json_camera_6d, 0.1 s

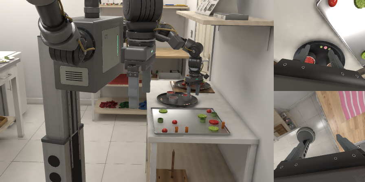R 9 9 692, -2 95 30, -25 29 -92, 110. L 353 22 1816, -1 95 31, -83 17 -54, 63. Base. Camera 1521, 2 -95 -30
{"right": {"position": [0.009, 0.009, 0.692], "rotation": [0.967, 0.092, -0.237, -0.254, 0.291, -0.922], "gripper": 0.110}, "left": {"position": [0.353, 0.022, 1.816], "rotation": [0.564, 0.257, -0.785, -0.826, 0.166, -0.539], "gripper": 0.063}, "base": [0.000, 0.000, 0.000]}

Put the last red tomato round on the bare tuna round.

{"right": {"position": [0.009, 0.009, 0.693], "rotation": [0.967, 0.091, -0.237, -0.254, 0.291, -0.922], "gripper": 0.110}, "left": {"position": [0.368, 0.046, 1.761], "rotation": [0.613, 0.250, -0.749, -0.790, 0.177, -0.587], "gripper": 0.063}, "base": [0.000, 0.000, 0.000]}
